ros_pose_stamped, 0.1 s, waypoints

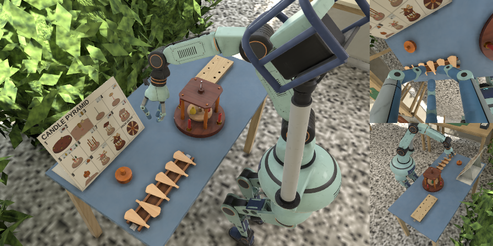R 467 222 244, -4 30 -95, -79 -59 -15, 27, tips 0 -21 146, 18 11 146, -18 11 146. Base. Camera -83 868 1186, 35 -55 -76, -84 -54 1
pose: {position: {x: 0.4674, y: 0.2221, z: 0.2442}, orientation: {x: -0.888, y: 0.433, z: 0.086, w: 0.127}}
gripper: {position: 0.0266}
thumb: {thumb_x: 0.0000, thumb_y: -0.0213, thumb_z: 0.1464}
index: {index_x: 0.0183, index_y: 0.0107, index_z: 0.1462}
middle: {middle_x: -0.0184, middle_y: 0.0111, middle_z: 0.1461}
base: {forward: 0.0000, left: 0.0000, turn_left: 0.000}

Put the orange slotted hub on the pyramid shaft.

pose: {position: {x: 0.4682, y: 0.2252, z: 0.2468}, orientation: {x: -0.890, y: 0.428, z: 0.088, w: 0.128}}
gripper: {position: 0.0308}
thumb: {thumb_x: 0.0000, thumb_y: -0.0268, thumb_z: 0.1464}
index: {index_x: 0.0232, index_y: 0.0137, index_z: 0.1462}
middle: {middle_x: -0.0234, middle_y: 0.0136, middle_z: 0.1461}
base: {forward: 0.0000, left: -0.0003, turn_left: 0.000}
